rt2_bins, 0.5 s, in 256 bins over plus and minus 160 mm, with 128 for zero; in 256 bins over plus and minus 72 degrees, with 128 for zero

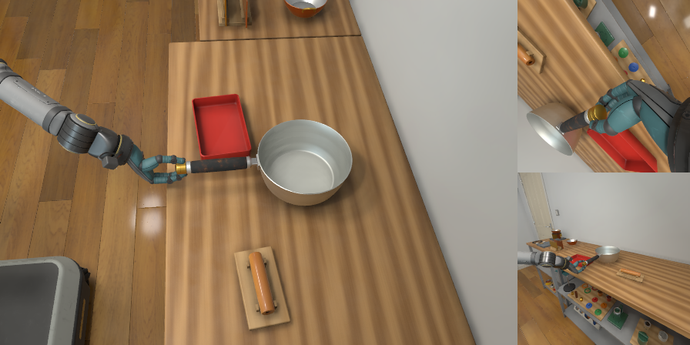R 663 17 69, 100 2 0, 0 -10 -99, 18, tips 12 18 104, 20 51 106, 5 48 105. Base. Camera 736 -580 868, 9 58 -81, 99 -11 4

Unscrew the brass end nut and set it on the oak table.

0 129 128 128 122 128 128 244 128 128 128 128 128 128 128 128 128 128 128 128
